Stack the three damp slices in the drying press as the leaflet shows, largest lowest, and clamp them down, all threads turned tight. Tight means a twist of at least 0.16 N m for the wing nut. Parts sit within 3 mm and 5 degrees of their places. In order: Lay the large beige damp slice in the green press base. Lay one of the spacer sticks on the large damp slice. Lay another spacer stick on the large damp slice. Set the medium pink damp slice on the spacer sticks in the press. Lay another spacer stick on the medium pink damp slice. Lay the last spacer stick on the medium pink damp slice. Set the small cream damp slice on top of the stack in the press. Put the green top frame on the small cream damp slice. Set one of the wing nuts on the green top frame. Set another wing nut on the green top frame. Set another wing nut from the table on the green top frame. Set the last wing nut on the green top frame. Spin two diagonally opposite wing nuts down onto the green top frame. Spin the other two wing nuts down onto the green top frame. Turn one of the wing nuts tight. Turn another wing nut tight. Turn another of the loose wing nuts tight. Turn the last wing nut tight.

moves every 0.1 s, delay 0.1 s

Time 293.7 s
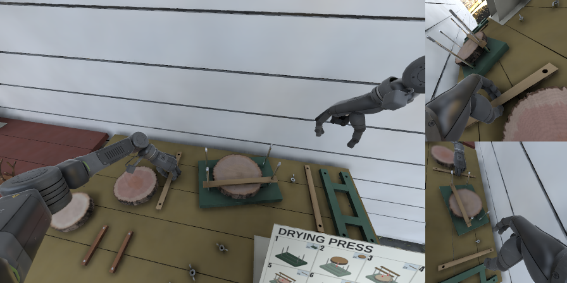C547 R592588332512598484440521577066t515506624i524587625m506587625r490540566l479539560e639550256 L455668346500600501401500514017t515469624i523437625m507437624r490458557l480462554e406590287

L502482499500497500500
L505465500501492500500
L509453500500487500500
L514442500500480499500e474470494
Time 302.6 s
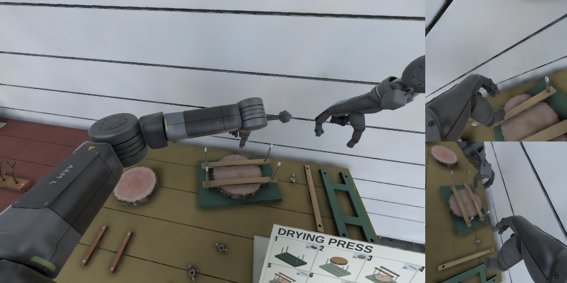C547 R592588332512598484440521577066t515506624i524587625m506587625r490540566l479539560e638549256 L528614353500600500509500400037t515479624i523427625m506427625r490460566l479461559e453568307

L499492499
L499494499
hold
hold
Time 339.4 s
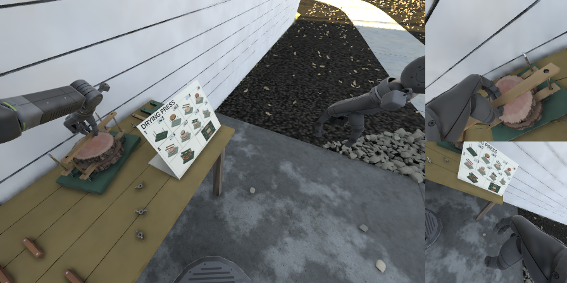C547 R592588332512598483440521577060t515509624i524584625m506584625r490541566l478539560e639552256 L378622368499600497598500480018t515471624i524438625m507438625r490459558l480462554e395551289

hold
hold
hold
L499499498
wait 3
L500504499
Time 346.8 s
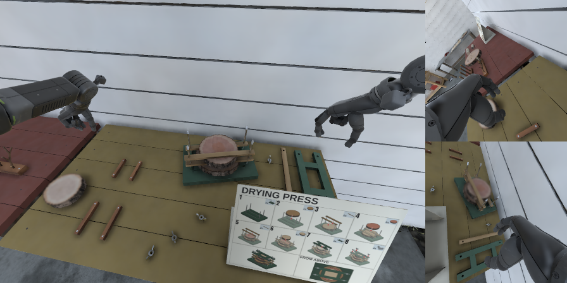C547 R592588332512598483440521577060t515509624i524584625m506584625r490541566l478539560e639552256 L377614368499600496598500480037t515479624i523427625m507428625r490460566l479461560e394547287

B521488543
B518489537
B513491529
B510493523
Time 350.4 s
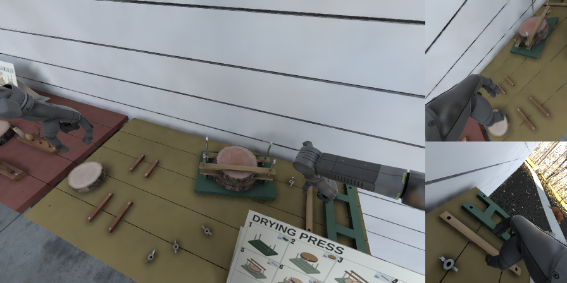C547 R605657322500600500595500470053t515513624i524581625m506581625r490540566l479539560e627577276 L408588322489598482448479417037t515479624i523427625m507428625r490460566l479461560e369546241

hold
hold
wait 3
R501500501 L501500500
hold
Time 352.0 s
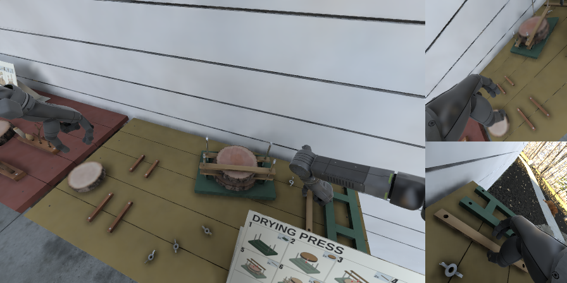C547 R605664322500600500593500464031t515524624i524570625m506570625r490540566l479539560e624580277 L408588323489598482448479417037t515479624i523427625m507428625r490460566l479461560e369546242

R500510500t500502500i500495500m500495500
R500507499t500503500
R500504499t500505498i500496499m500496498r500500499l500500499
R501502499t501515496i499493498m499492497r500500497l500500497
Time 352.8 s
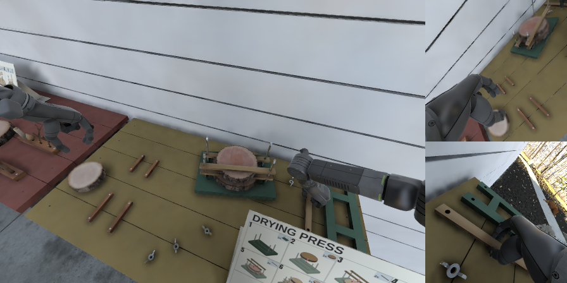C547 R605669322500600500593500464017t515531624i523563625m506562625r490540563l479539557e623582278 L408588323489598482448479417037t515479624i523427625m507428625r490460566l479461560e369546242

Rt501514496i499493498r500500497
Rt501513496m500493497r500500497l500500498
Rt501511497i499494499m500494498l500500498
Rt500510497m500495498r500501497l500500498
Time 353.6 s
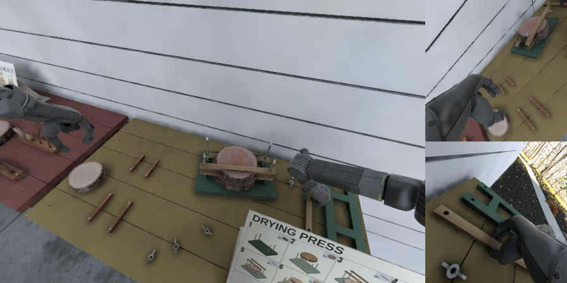C547 R605669322500600500593500464018t515530624i523562625m507563625r491541557l479541552e623582278 L408588323489598482448479417037t515479624i523427625m507428625r490460566l479461560e369546242

Rt501509498
hold
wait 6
R499493500500499500500
R497484501500498500500
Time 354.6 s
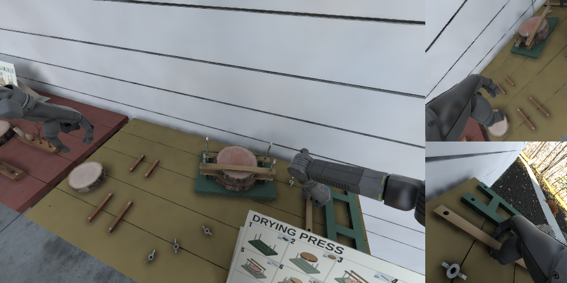C547 R605668322500600500593500464018t515530624i523562625m507563625r491541557l480538554e623582278 L408588323489598482448479417037t515479624i523427625m507428625r490460566l479461560e369546242

R493470504500493500500
R487459507500488500500
R480450511500482500500
R475446514500477499500e502479508
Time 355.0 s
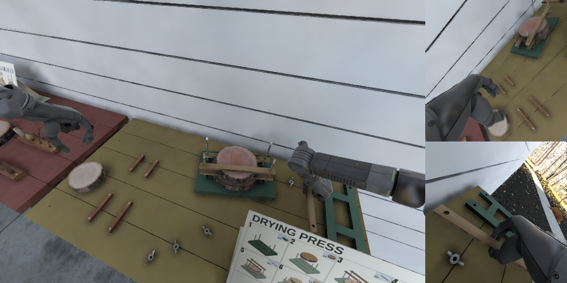C547 R601656324500600500597500476018t515530624i523563625m507563625r491541557l480538554e625579278 L408588323489598482448479417037t515479624i523427625m507428625r490460566l479461560e369546242

R470444516500474500500e500478510
R469444517500473500500e499477511
R469445517500472500500
R470445516500472500500
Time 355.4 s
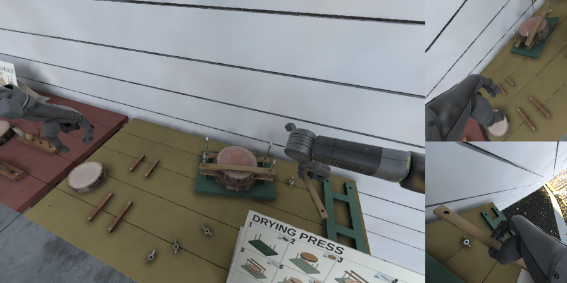C547 R589634331500600500599500511018t515530624i523563625m507563625r491541557l480538554e625570281 L408588323489598482448479417037t515479624i523427625m507428625r490460566l479461560e369546242

R470445516500472500500
R469445517500472500500
R469447517500472500500
R468452518500473501500e492477512
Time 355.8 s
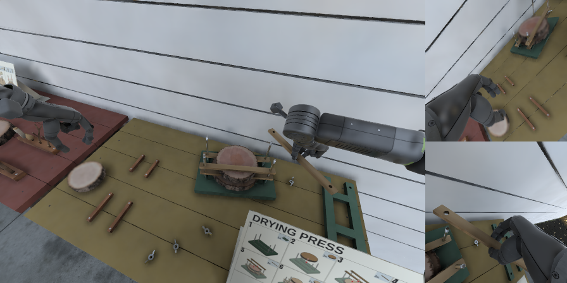C547 R577612337501600500588499548018t515530624i523563625m507563625r491541557l480538554e623562286 L408588323489598482448479417037t515479624i523427625m507428625r490460566l479461560e369546242

R465465519500473501500
R461481521501472501500
R456501524501472501500
R453516526500472500500
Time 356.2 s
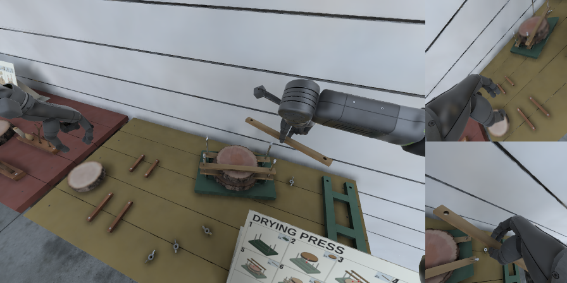C547 R562600345500600501563500578018t515530624i523563625m507563625r491541557l480538554e619555291 L408588323489598482448479417037t515479624i523427625m507428625r490460566l479461560e369546242

R451526528500472500500e475510521
R451529528500472501500e475511519
R454528526501474501500e475513517
R460525521501478501500e478512514
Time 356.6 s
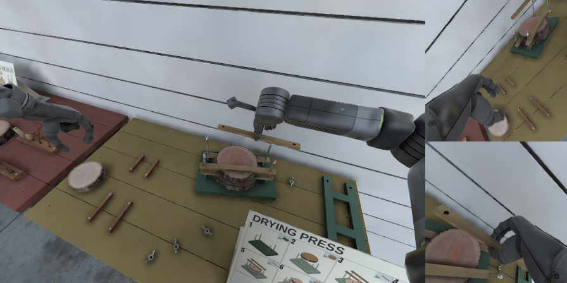C547 R542610356500600500529501596018t515530624i523563625m507563625r491541557l480538554e609559299 L408588323489598482448479417037t515479624i523427625m507428625r490460566l479461560e369546242

R471519515501483501500
R481512510501489501500
R492506505
R498502501500498501500
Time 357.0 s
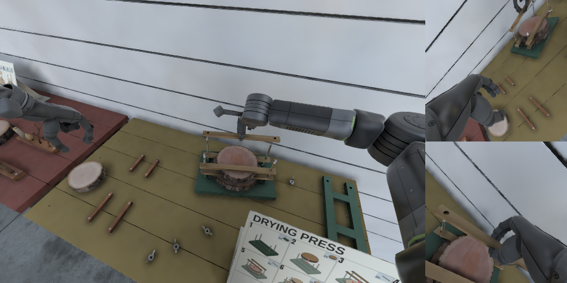C547 R531616362499600500509500600018t515530624i523563625m507563625r491541557l480538554e602562303 L408588322489598482448479417037t515479624i523427625m507428625r490460566l479461560e370546241

R501500499
hold
hold
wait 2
R502499498
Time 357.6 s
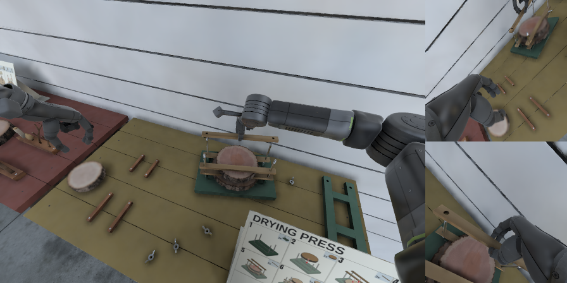C547 R530617362499600500508500600018t515530624i523563625m507563625r491541557l480538554e602563303 L408588323489598482448479417037t515479624i523427625m507428625r490460566l479461560e369546241

hold
hold
hold
R501501501500501500500
R501503502500501499500
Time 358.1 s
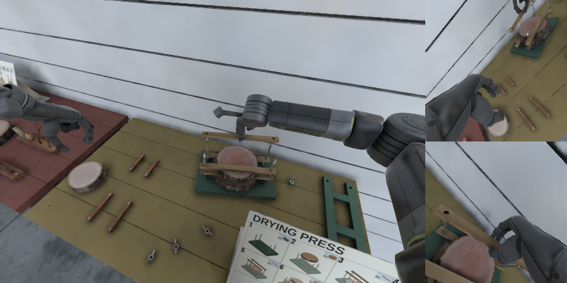C547 R530617362499600500508500600018t515530624i523563625m507563625r491541557l480538554e602563303 L408588323489598482448479417037t515479624i523427625m507428625r490460566l479461560e369546242

hold
hold
hold
R502500498
R502502498
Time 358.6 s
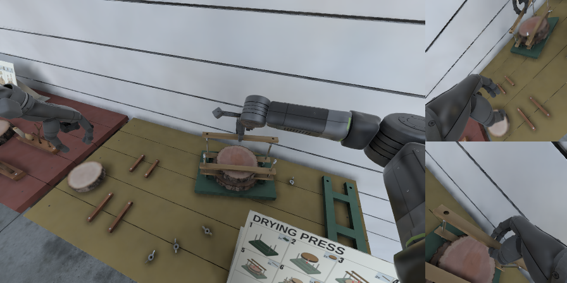C547 R530618363500600500509500600018t515530624i523563625m507563625r491541557l480538554e601563304 L408588323489598482448479417037t515479624i523427625m507428625r490460566l479461560e370546241

R501503498
R501503499
R501503499
R501503499
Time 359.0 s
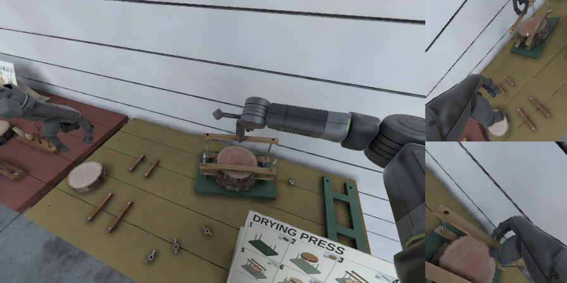C547 R531619362500600500509500600018t515530624i523563625m507563625r491541557l480538554e601564304 L408588323489598482448479417037t515479624i523427625m507428625r490460566l479461560e369546241

R501504499
R501504499
hold
hold
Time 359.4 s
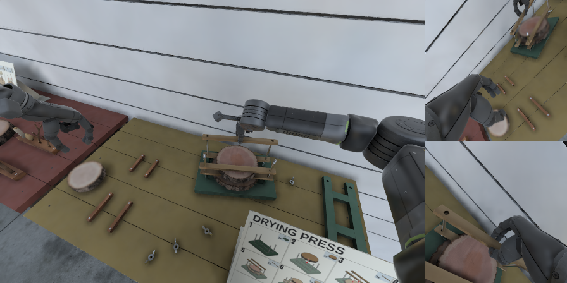C547 R531621362500600500509500600018t515530624i523563625m507563625r491541557l480538554e601565304 L408588323489598482448479417037t515479624i523427625m507428625r490460566l479461560e369546241

hold
R501504499
R501510499
R501520499
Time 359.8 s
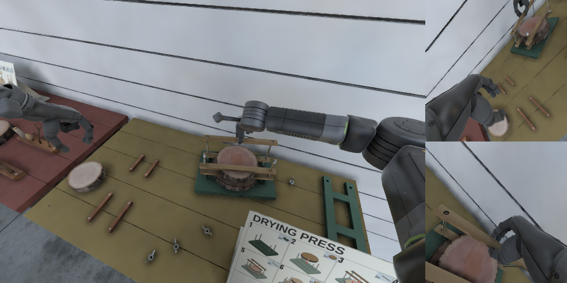C547 R531623362500600500509500600018t515530624i523563625m507563625r491541557l480538554e601565303 L408588323489598482448479417037t515479624i523427625m507428625r490460566l479461560e369546242

R501526499
R501530499e496513499
R501528499501500501500e495511500
R501521499
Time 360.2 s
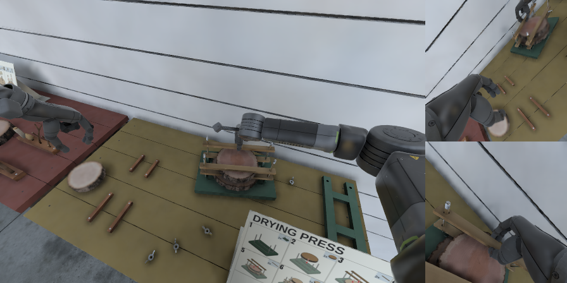C547 R531633363500600500509500600018t515530624i523563625m507563625r491541557l480538554e600570303 L408588323489598482448479417037t515479624i523427625m507428625r490460566l479461560e369546241

R501516498
R501508499
R501504499
hold
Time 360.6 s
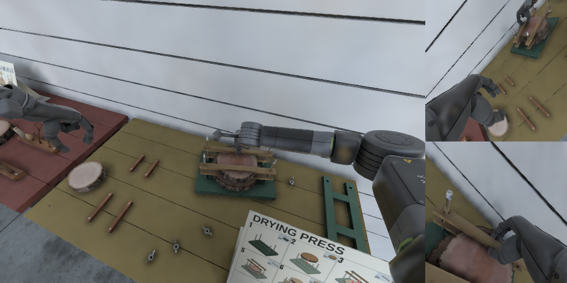C547 R531639362499600501509500600018t515530624i523563625m507563625r491541557l480538554e599573303 L408588323489598482448479417037t515479624i523427625m507428625r490460566l479461560e369546241

hold
hold
Rt500504499i500498499m500498499l499500500
Rt501500500i500499500m500499500l500500501
Rt500499500i500501500m500501500l501500500
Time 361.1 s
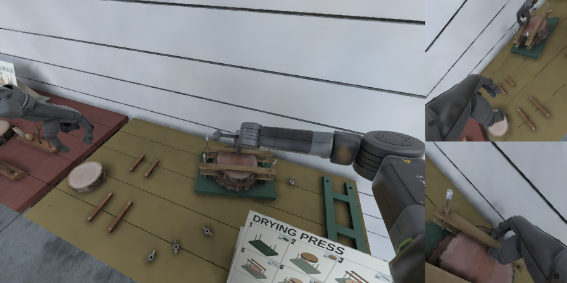C547 R531640362499600501509500600019t515529624i524563625m507563625r491541557l479538554e599574303 L408588323489598482448479417037t515479624i523427625m507428625r490460566l479461560e369546241

Rt500499500i500502500m500502500l501500500
Rt500498500i500503500m500503500
Rt500497500i500503500m500503500
Rt500493500i500508500m500508500r500499502l500500502
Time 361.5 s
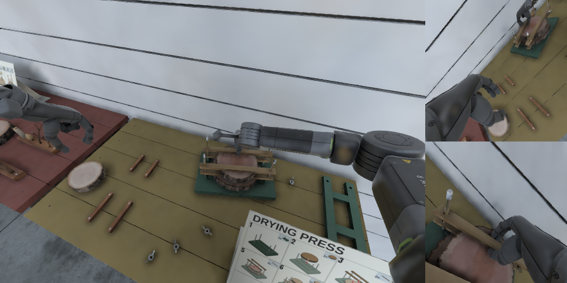C547 R531640362499600501509499600023t515527624i524565625m507565626r491541557l480538554e599573303 L408588323489598482448479417037t515479624i523427625m507428625r490460566l479461560e369546241

Rr500499506l500500503
hold
Rl500500502
Rr499500502l500500502
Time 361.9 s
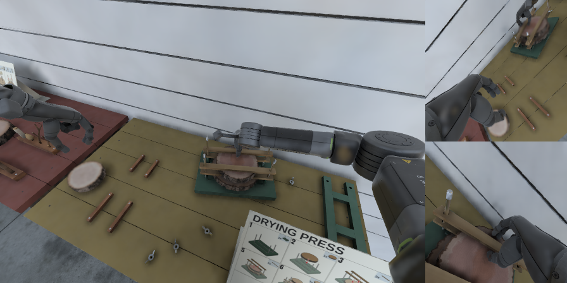C547 R531639362499600501509499600037t515521624i524573625m507573626r491540563l479538557e599573303 L408588323489598482448479417037t515479624i523427625m507428625r490460566l479461560e369546241

Rr499500502
R501497499
R501493499r500500502l500501501
R501484499
R501472499l500501501 L501498499
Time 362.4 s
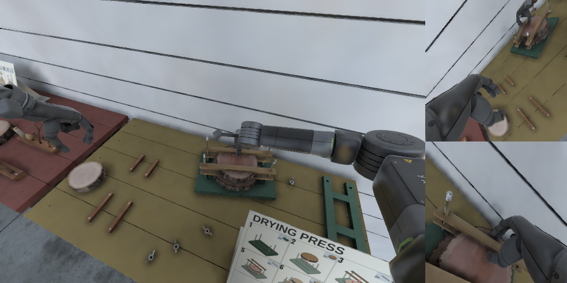C547 R531638362499600501509499600037t515521624i524573625m507573626r490540565l479539559e599573303 L408588323489598482448479417037t515479624i523427625m507428625r490460566l479461560e369546241

R501460500
R501451500e502475504
R501453499
R501463498
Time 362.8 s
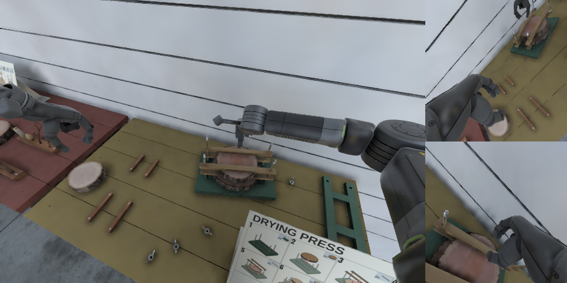C547 R531622363499600501509499600037t515521624i524573625m507573626r490540566l479539559e601567303 L408588323489598482448479417037t515479624i523427625m507428625r490460566l479461560e369546241

R501478498
R501489499
hold
hold
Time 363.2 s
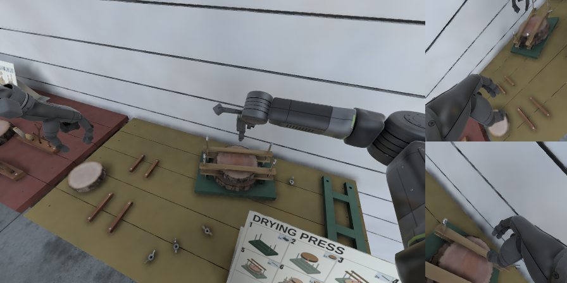C547 R531614362499600501509499600037t515521624i524573625m507573626r490540566l479539560e602562304 L408588323489598482448479417037t515479624i523427625m507428625r490460566l479461560e369546242

R501497499
R501494499
R501492499
R501492499
hold
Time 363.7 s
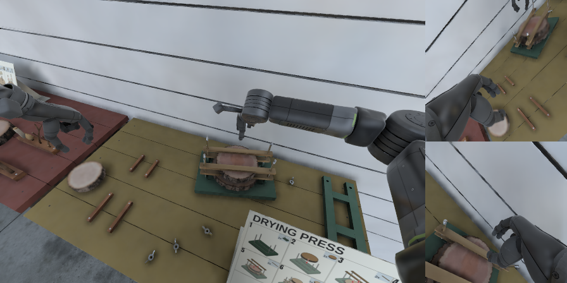C547 R531613362499600501509499600037t515521624i524573625m507573626r490540566l479539560e602561304 L408588323489598482448479417037t515479624i523427625m507428625r490460566l479461560e369546242

R501497500
hold
hold
hold
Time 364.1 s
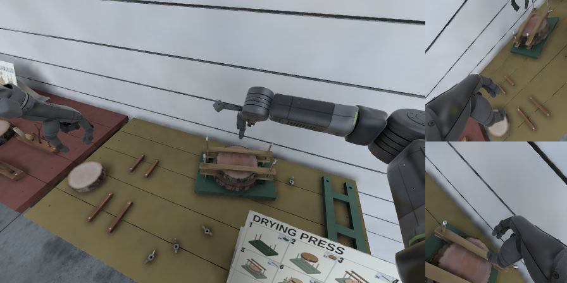C547 R530612363499600501509499600037t515521624i524573625m507573626r490540566l479539560e602560304 L408588323489598482448479417037t515479624i523427625m507428625r490460566l479461560e369546242

B500502500
B500507501
B499515501
B498524500
B498533500
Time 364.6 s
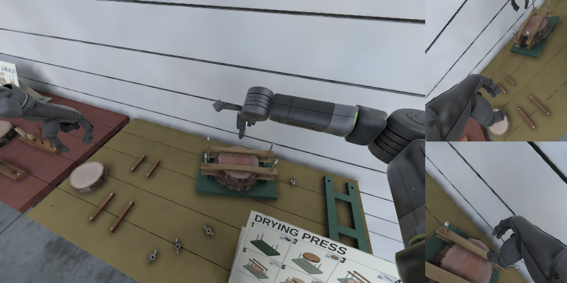C547 R530612363498600501509500600037t515521624i524573625m507573626r490540566l479539560e600560304 L408588323489598482448479417037t515479624i523427625m507428625r490460566l479461560e368546241

B498540501
B497545501
R500499499 B497551501
B497554500
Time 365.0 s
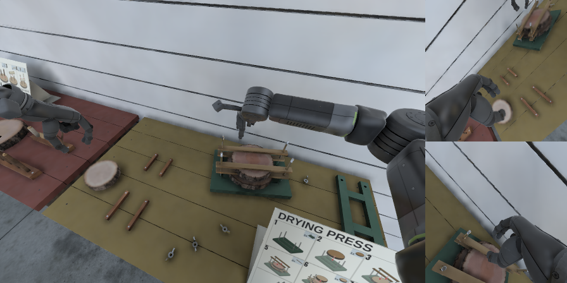C547 R530612363499600501508499600037t515521624i524573625m507573626r490540566l479539560e601560304 L408588323489598482448479417037t515479624i523427625m507428625r490460566l479461560e369546241

B497558501
B496560501
B496562501
B496561501
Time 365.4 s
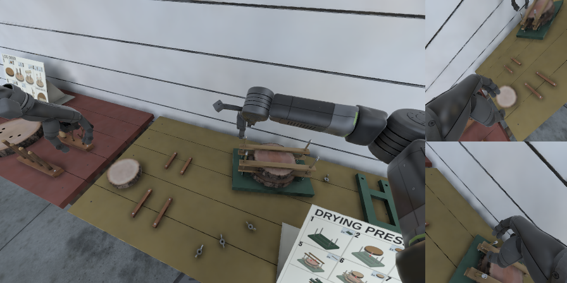C547 R530612362499600501509500600037t515521624i524573625m507573626r490540566l479539560e601560303 L408588323489598482448479417037t515479624i523427625m507428625r490460566l479461560e369546241

B496559501
B497557501
B497553500
B497548501
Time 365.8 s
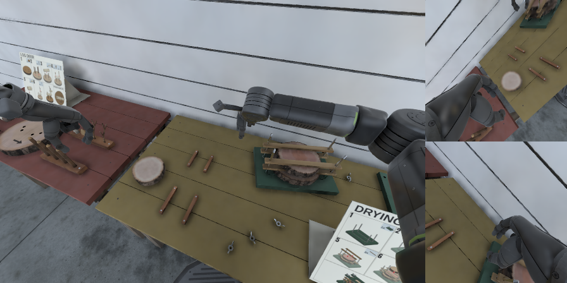C547 R531611363499600501509499600037t515521624i524573625m507573626r490540566l479539560e602560304 L409588323489598482448479417037t515479624i523427625m507428625r490460566l479461560e370546242

B497542501
R503499499500500500500 B498537501
B498530500
B499521500
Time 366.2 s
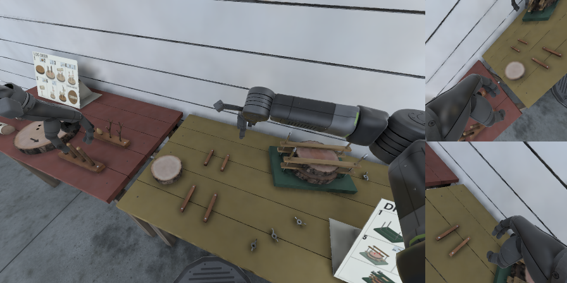C547 R531612363499600501509499600037t515521624i524573625m507573626r490540566l479539560e603561304 L409588323489598482448479417037t515479624i523427625m507428625r490460566l479461560e370546242

B499512500
hold
hold
hold
